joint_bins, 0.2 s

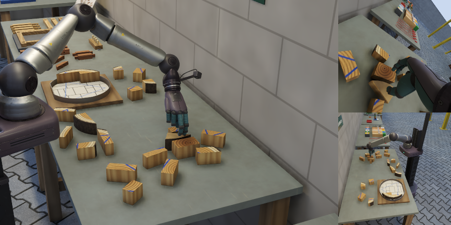R joints -23 69 -53 78 15 59 98, 561 -182 94, -1 -1 -100, -43 -90 1, 48, tips 15 15 125, 24 79 126, 6 78 125, -10 40 66, -21 39 60. Torso joints 768. Base. Camera -429 -1337 892, 57 70 -44, 78 -63 1

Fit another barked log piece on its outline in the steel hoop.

154 136 128 103 129 135 123 129 128 128 128 128 128 128 128 128 128 128 128 128 128 128 128 128 128 128 128
